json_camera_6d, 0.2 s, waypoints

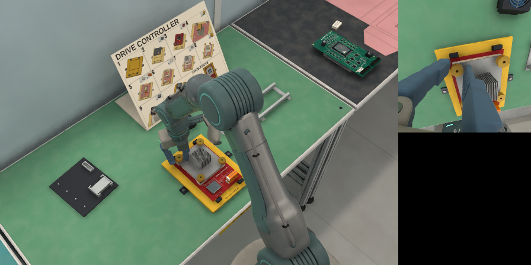R -51 78 1470, 9 57 82, 95 -29 10, 31. Base. Camera 1273, 1 -60 -80
{"arm": {"position": [-0.051, 0.078, 1.470], "rotation": [-0.298, -0.766, 0.570, 0.950, -0.295, 0.100], "gripper": 0.031}, "base": [0.000, 0.000, 0.000]}

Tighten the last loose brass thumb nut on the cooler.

{"arm": {"position": [-0.051, 0.078, 1.471], "rotation": [-0.388, -0.744, 0.544, 0.918, -0.367, 0.151], "gripper": 0.031}, "base": [0.000, 0.000, 0.000]}
